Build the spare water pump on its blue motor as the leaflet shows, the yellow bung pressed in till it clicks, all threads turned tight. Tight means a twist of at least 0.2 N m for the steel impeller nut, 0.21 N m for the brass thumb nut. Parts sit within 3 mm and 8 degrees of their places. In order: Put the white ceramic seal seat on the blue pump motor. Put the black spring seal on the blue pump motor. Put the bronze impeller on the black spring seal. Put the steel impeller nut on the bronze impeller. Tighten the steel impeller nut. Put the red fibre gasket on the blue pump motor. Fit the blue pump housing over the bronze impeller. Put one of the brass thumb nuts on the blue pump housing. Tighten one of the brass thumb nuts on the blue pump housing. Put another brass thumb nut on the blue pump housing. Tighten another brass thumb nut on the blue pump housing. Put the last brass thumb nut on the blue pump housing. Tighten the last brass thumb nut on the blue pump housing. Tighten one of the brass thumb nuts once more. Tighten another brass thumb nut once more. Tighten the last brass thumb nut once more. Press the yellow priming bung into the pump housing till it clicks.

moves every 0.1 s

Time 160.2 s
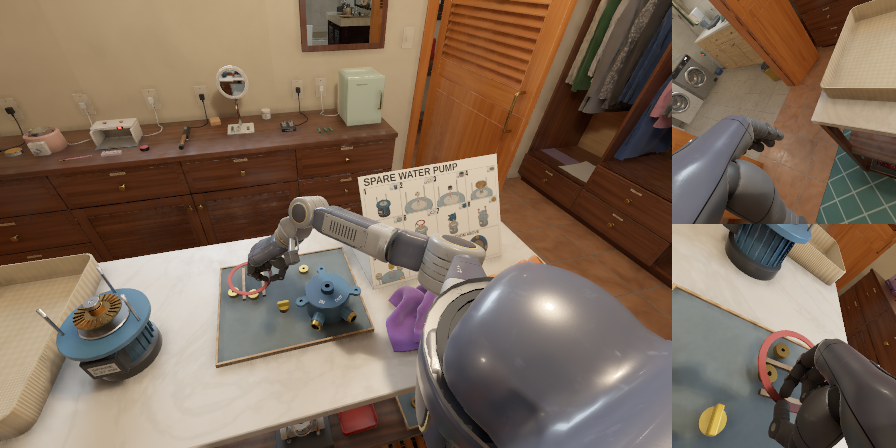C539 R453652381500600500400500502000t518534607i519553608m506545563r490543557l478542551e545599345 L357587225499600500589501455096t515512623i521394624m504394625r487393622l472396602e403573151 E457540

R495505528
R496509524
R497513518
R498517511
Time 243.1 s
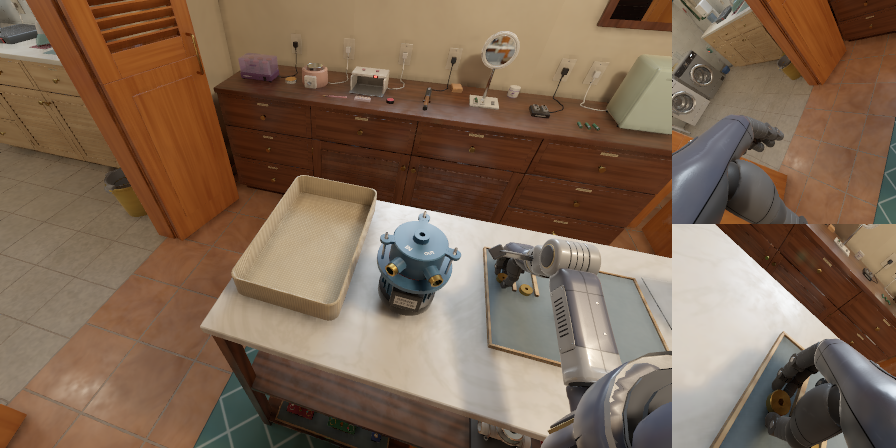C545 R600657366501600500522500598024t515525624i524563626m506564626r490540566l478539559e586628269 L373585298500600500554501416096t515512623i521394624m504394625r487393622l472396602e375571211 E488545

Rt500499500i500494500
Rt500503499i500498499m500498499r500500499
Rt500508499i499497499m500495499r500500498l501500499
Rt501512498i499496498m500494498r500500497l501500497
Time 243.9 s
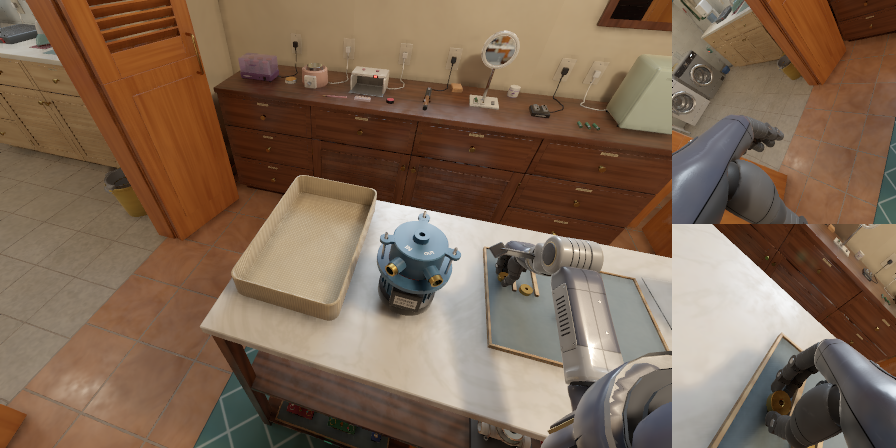C545 R600654365500600500522500598020t515527624i524560625m506563625r490540561l479539555e587627269 L373585298500600500554501416096t515512623i521394624m504394625r487393622l472396602e375571211 E488545

R501479502t500512497r500500497l500500498
R501478502
R501482503i499495498r500501497l500500498e508495499
R501491503
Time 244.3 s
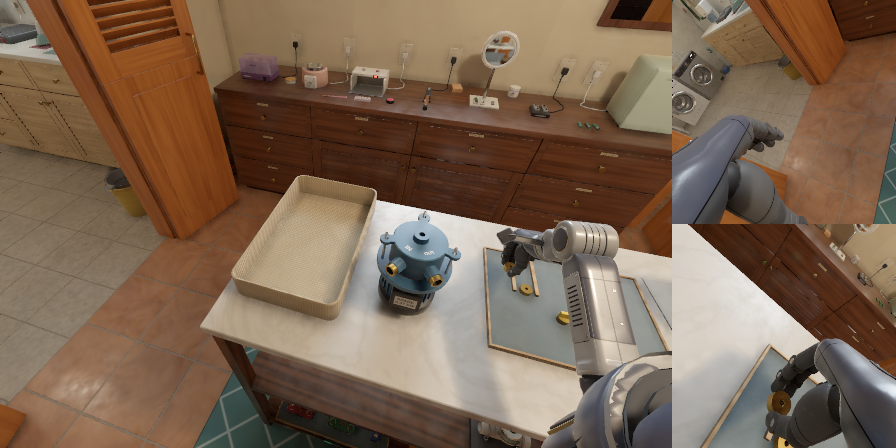C545 R600645365501600500522500598020t515527624i524560625m506563625r491540558l479539553e590625271 L373585298500600500554501416096t515512623i521394624m504394625r487393622l472396602e375571211 E488545

hold
R501502502r499501499l500501499
hold
R499501502500499501500
R492494504500491501500m500494498r500501499l500501499
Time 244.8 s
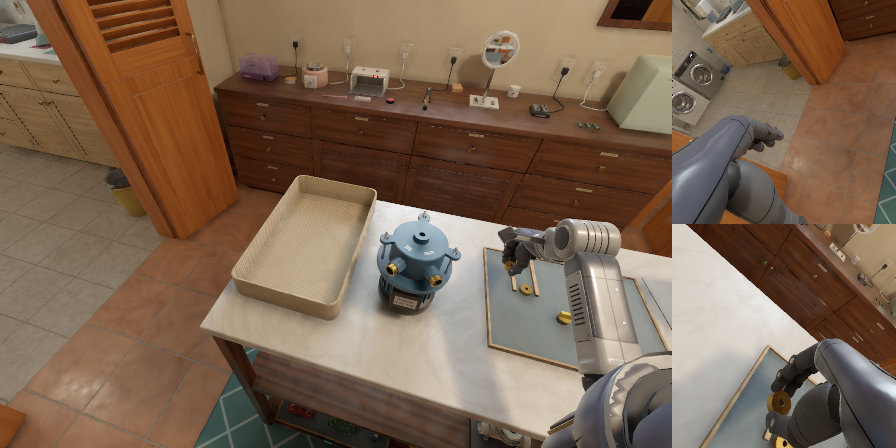C545 R600644365500600500521500598020t515527624i524560625m506563625r490541557l479540551e591624271 L373585298500600500554501416096t515512623i521394624m504394625r487393622l472396602e375571211 E488545

R485486506500481500500
R477480507500472500500
R471475508500465500500
R468472508500462500500
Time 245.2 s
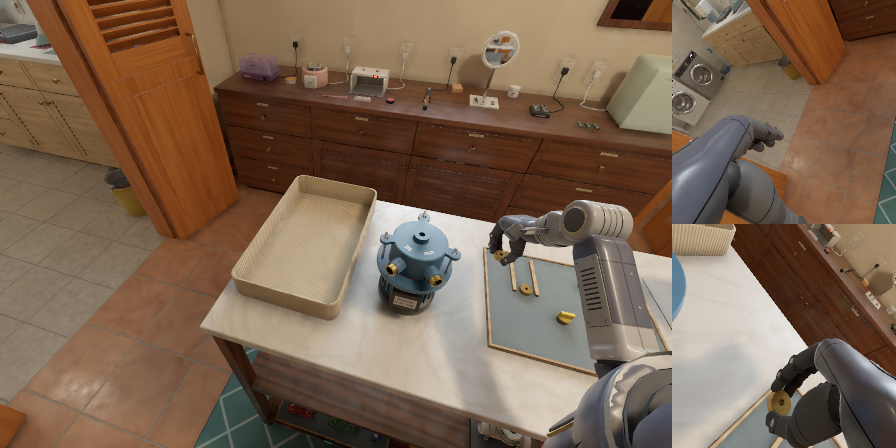C545 R590635367501600500482500598020t515527624i524560625m507563625r490542556l478541551e596619276 L373585298500600500554501416096t515512623i521394624m504394625r487393622l472396602e375571211 E488545

R468472508499462501500e518476520
R468472508499463501500e515473525
R468472508500463501500e510473528
R468472509500462501500
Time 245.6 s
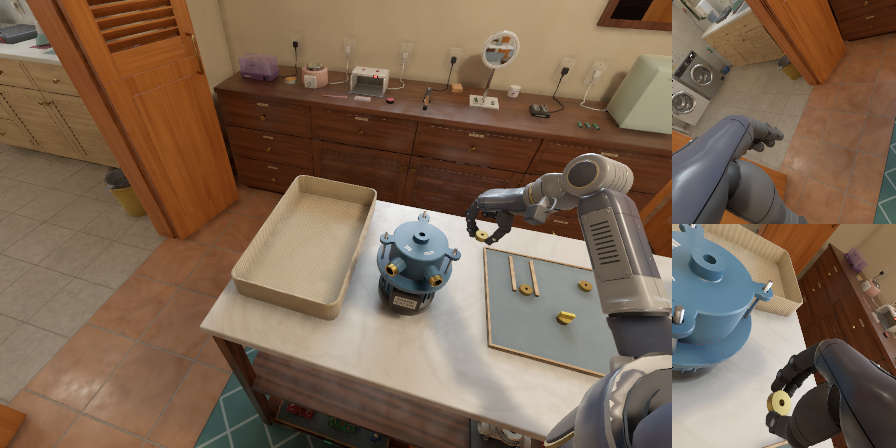C545 R575622370500600500431500573020t515527624i524560625m507563625r490542556l478541551e602607288 L373585298500600500554501416096t515512623i521394624m504394625r487393622l472396602e375571211 E488545

R468472509500462501500
R468472509500463501500t501512497i499495499m499493497r500501500l500501500
R469472509500463500500
R468471509500463500500
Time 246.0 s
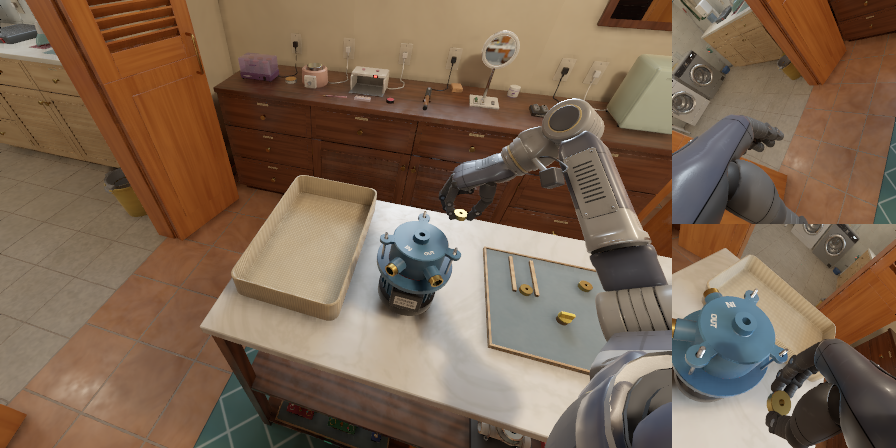C545 R560609372500600500403500523020t515527624i524561626m506563625r490543556l478542551e599593306 L373585298500600500554501416096t515512623i521394624m504394625r487393622l472396602e375571211 E488545

R467472509500464501500e484458536
R470479509499465500500e483454531
R476489508500468500500e481461526
R485502507500479501500
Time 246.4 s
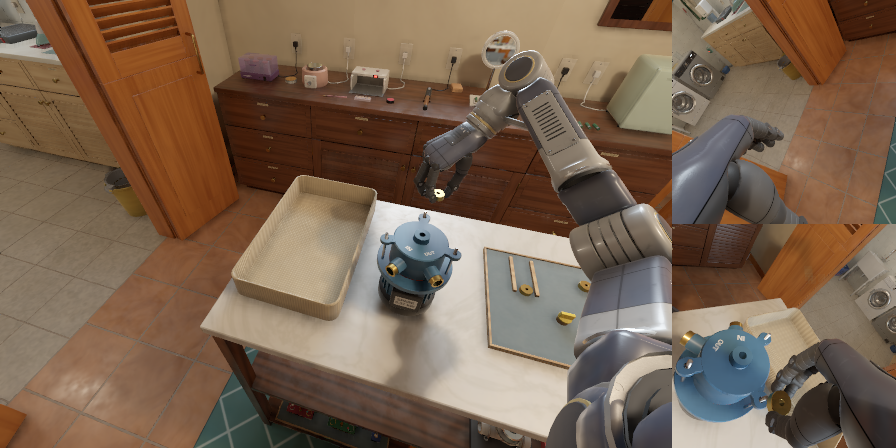C545 R547599375500600500404500471020t515527624i524560626m506563625r490543556l478542551e590575320 L373585297500600500554501416096t515512623i521394624m504394625r487393622l472396602e376571211 E488545

R493512505500490500500
R498510504500497500500
hold
R501502504
